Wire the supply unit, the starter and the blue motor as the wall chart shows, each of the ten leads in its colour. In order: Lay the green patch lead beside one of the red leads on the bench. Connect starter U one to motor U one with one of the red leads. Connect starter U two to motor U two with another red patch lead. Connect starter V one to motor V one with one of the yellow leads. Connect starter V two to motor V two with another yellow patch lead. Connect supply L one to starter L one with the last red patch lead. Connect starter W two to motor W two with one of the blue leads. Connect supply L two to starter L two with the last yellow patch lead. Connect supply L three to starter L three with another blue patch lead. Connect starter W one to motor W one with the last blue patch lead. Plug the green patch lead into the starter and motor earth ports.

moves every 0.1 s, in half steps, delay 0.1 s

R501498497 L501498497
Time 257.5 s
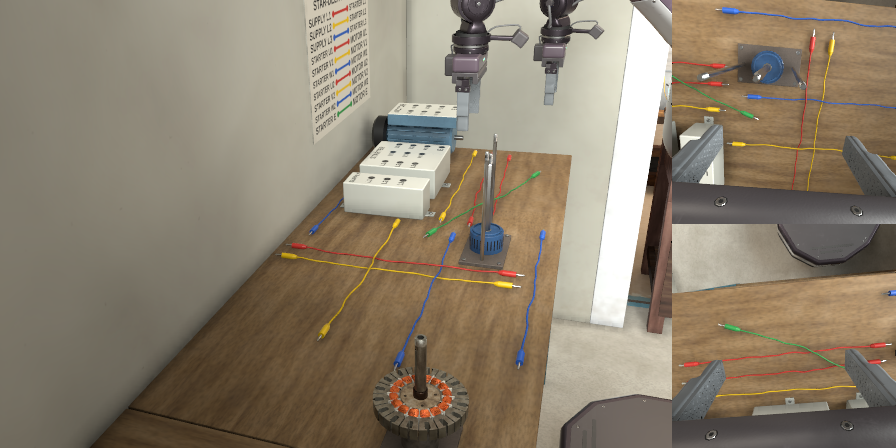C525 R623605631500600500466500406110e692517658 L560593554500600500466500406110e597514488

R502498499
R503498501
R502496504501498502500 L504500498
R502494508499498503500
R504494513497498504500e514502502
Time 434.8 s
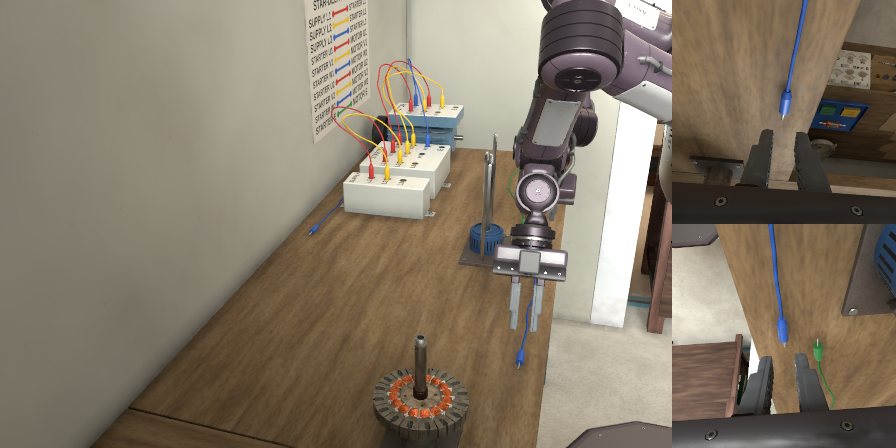C525 R606653569517585550405500533019e614538580 L569653465484585450595500469019e576540452

hold
R502502504 L502498504
R503502505 L503498505
L503500505
R504500503
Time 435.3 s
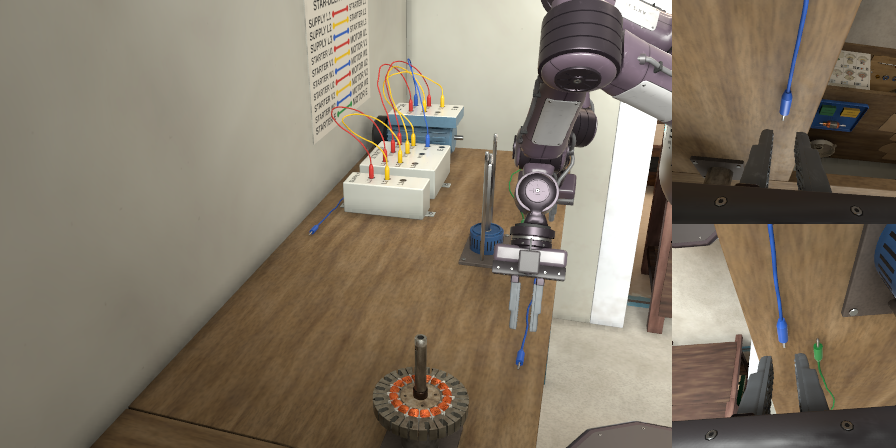C525 R606653570517585550405500533019e614538580 L569653466484585450595500470019e576540453

hold
hold
R504508503 L502508499
R505520506 L503520496
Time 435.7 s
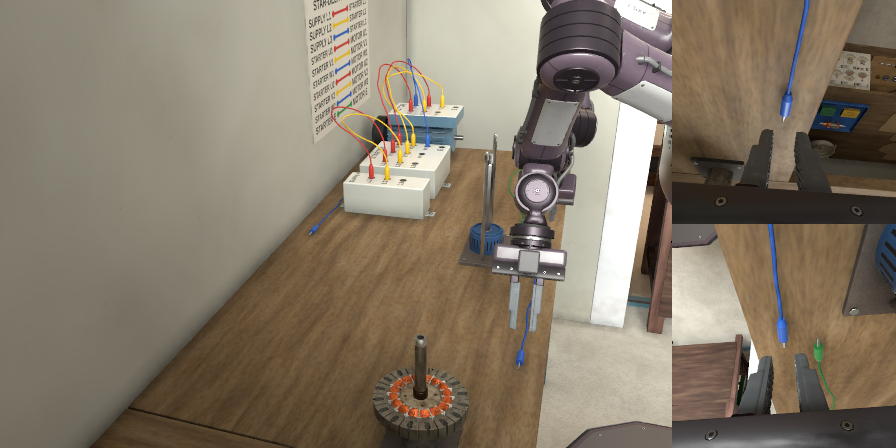C525 R606653570517585550405500533019e614538580 L569654466484585450595500470019e576540453

R504534509 L502532495500502500500e485532501
R506542508 L502540495e481542498
R505540506501502502500 L502540495500502500500e483538502
R504532503e486534503 L501532497e488530503
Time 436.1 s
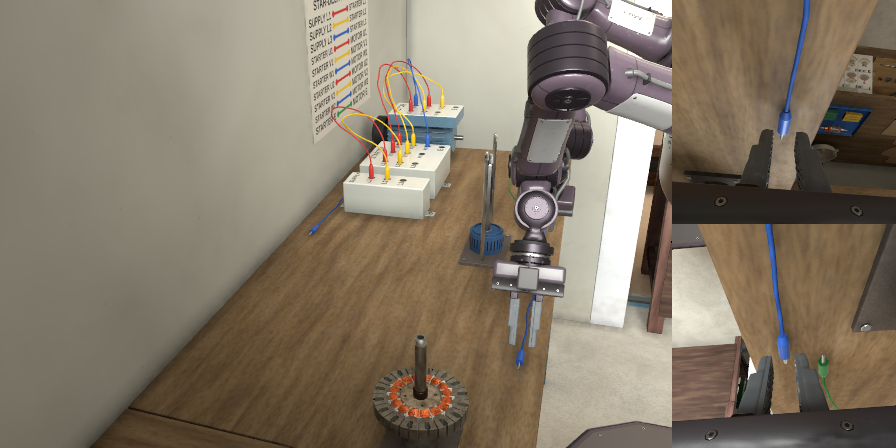C525 R607661571518585550406500533019e611543580 L569661465484585450595500469019e573546453

R504522503500500500500e488534512 L502520499e493522504
R504514503e491528513 L503512501
hold
hold
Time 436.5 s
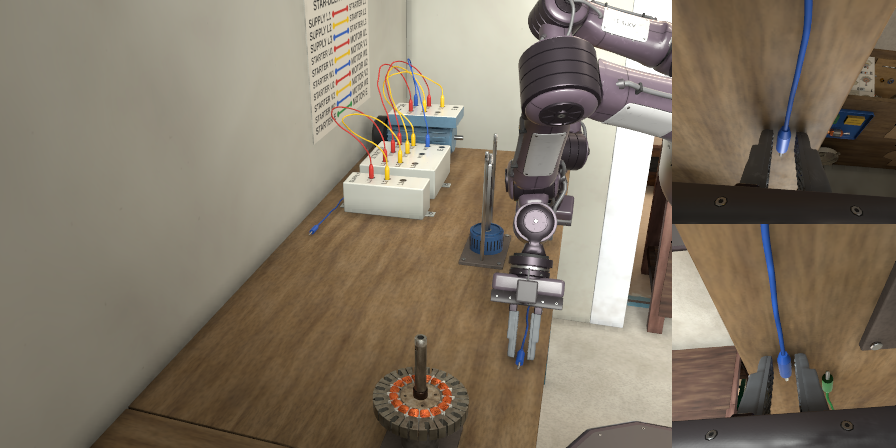C525 R607666572518585550406500533019e609549581 L568666464483585450595500468019e571551454

hold
R503502501500500500481 L503500501500500500481
R503500501
hold
hold
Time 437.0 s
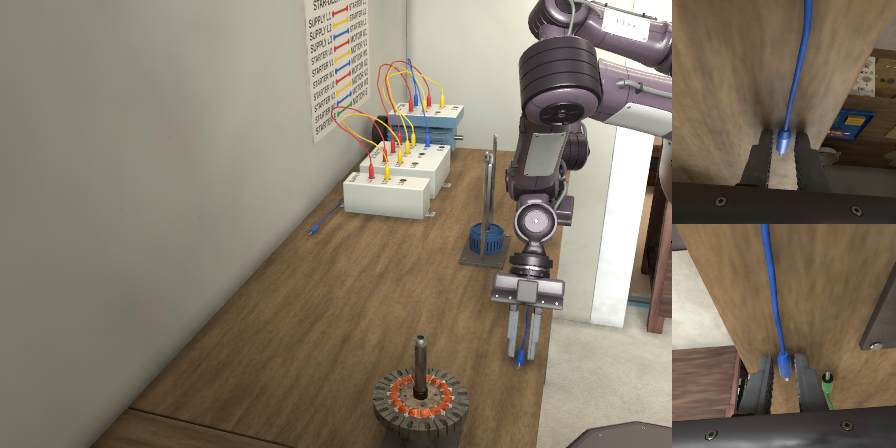C525 R607666572518584550406500533019e608549581 L568666464483585450595500468016e571551454

hold
hold
hold
hold
R501488497498500501500 L506486508
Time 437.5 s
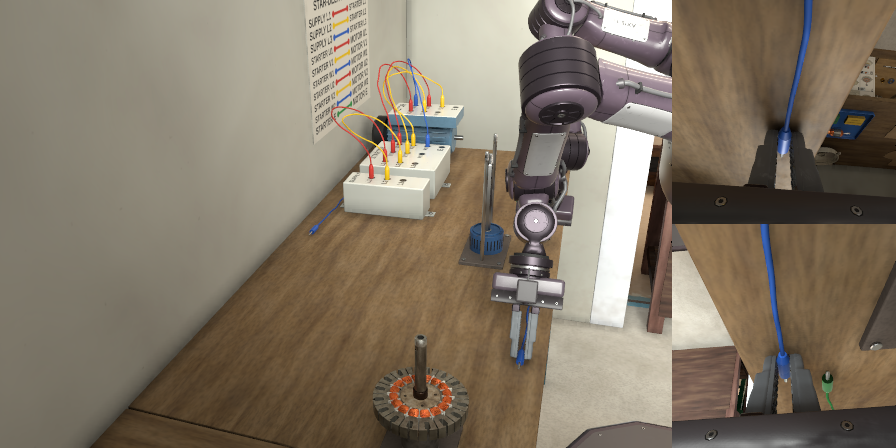C525 R607666572518585550406500533011e608549581 L568666464483585450595500468011e571551454

R500472496496502502500 L509470518
R499452507491506504500 L518448540502500499500
R498442523483510506500 L529434564505498497500e518444536
R496444546473516509500 L538430586508498498500e524430557
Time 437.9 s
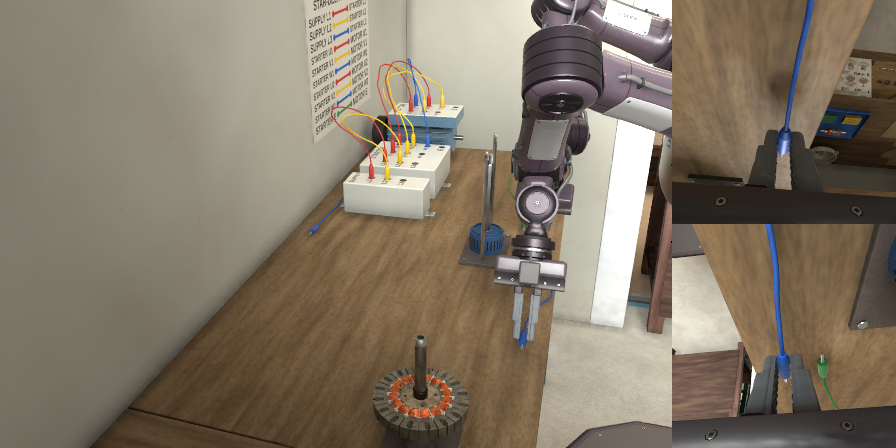C525 R606658572517587545407500536011e611545586 L571658471484586451595500468011e572547455

R499452565466520512500 L544436599508498498500e528434566
R501460580464522518500 L546446602510496497500e525454559
R503468583463522520500 L546452602512496497500e531456558
R503474583463522520500 L545458601512496497500e530462557
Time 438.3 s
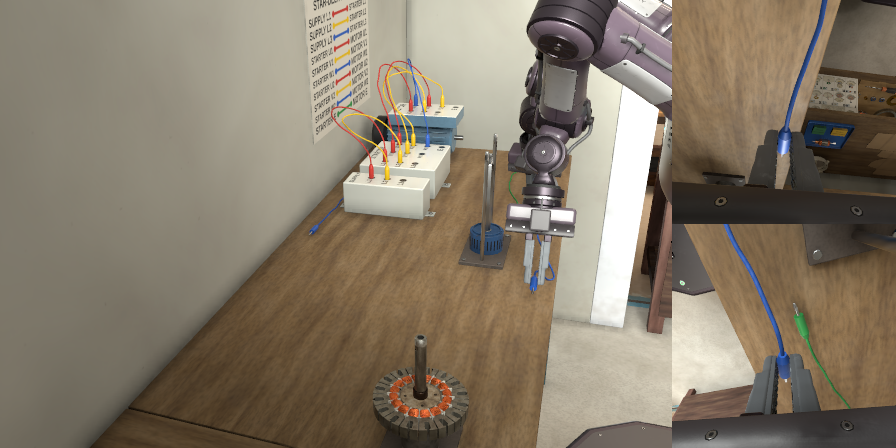C525 R606648587512597520413501550011e630534615 L580645492486589457595501470011e578533468

R503478588464522522500 L547464600512498497500e521480552
R502480586465522524500 L543468597513498496500e512492543
R498482579469522524500e651578568 L539470594513496496500e512494539
R493482577472522525500e638606550 L536470596515496495500
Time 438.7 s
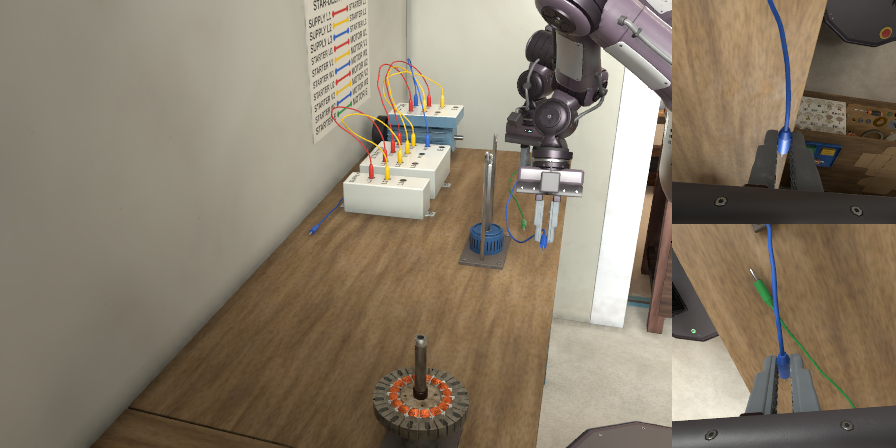C525 R606644606495599491422502563011e666541640 L589637514489593465596501472011e583527479

R489480579472524525500e622624531 L534466601518496496500
R485476579475526526500e599616512 L532462607522494496500
R479474575477524525500e568584498 L528462611526494494500
R471468568480524523500 L521462612530494492500
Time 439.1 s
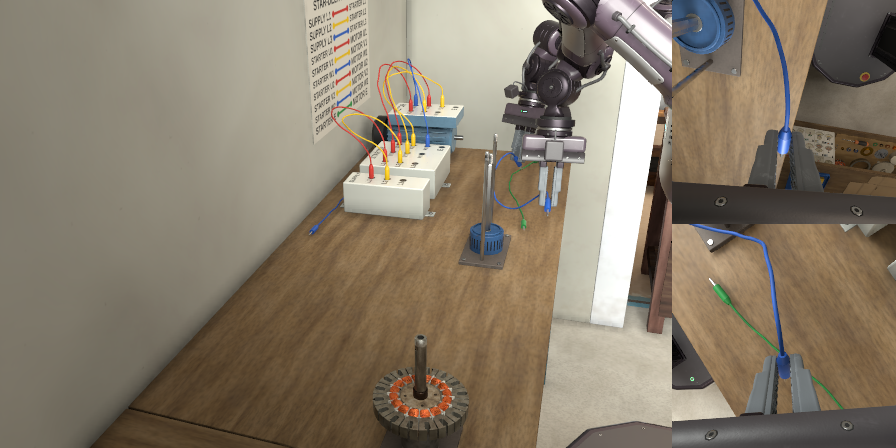C525 R603639624473593474434502575011e693566648 L597629538493597478597501476011e586526487

R460464560486524520500 L515460613534492492500
R451462551491524518500 L509458614539490492500
R444458541493524512500 L500458614545490491500e476526496
R437456531495524509500e469476509 L488458613547490492500
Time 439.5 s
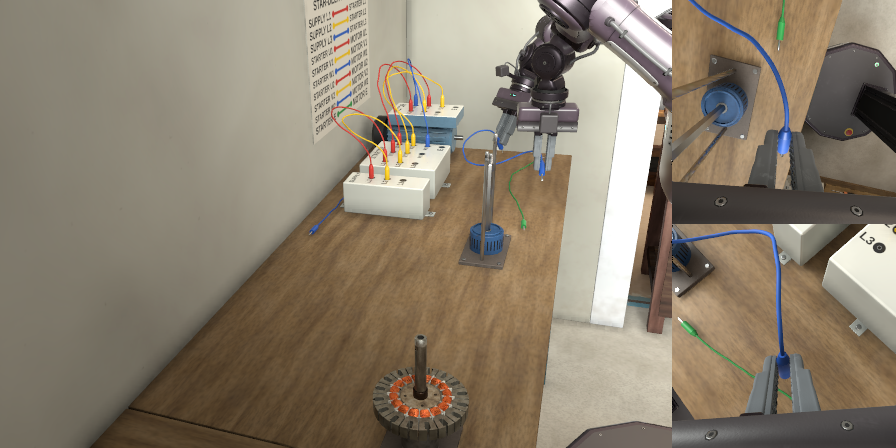C525 R595633635457585470446502584011e699573647 L600622560499600500598501482011e586528489

R429454524498522510500e460478509 L474460611550490493500
R427456518498522510500 L460464609552488492500
R426458516497524512500 L441470602553488494500
R427462514497526517500 L422478591552490497500
